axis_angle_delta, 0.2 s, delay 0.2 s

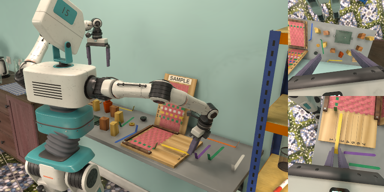R 214 -634 72, 9 31 -95, 96 -28 0, 15. L 504 65 407, 0 0 -100, 0 100 0, 128. Base. Camera -1012 -879 816, 87 36 -34, 38 -92 -1

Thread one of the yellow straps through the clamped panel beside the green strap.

right position: -0.1 -0.1 -1.4; rotation: -0.94 0.27 0.18 0.4; gripper: 0.9
left position: 0.0 0.0 0.0
base: 0.0 0.0 0.0
